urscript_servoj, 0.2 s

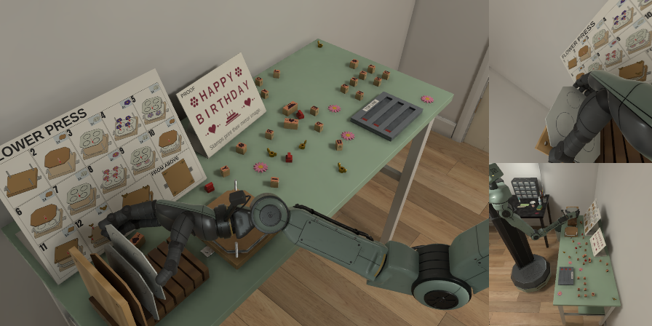R joints -77 21 90 45 -36 44, 100 745 157, -75 65 -12, 65 76 0, 115, tips 20 -27 139, 27 138 142, 5 138 144, -16 136 139. Torso joints 535. Base. Camera -359 512 823, 72 4 -69, 5 -100 -1
servoj([-1.3479, 0.3652, 1.5625, 0.7930, -0.6220, 0.7604])
rq_move(0)
set_thumb([0.020, -0.027, 0.139])
set_index([0.027, 0.138, 0.142])
set_middle([0.005, 0.138, 0.144])
set_ring([-0.016, 0.136, 0.139])
set_torso([0.535])
set_base([0.000, 0.000, 0.0000])

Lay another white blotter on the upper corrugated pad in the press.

servoj([-1.3283, 0.3750, 1.6229, 0.6750, -0.7501, 0.8036])
set_thumb([0.018, -0.024, 0.140])
set_index([0.028, 0.128, 0.146])
set_middle([0.005, 0.131, 0.146])
set_ring([-0.016, 0.134, 0.140])
set_base([0.000, 0.000, 0.0001])
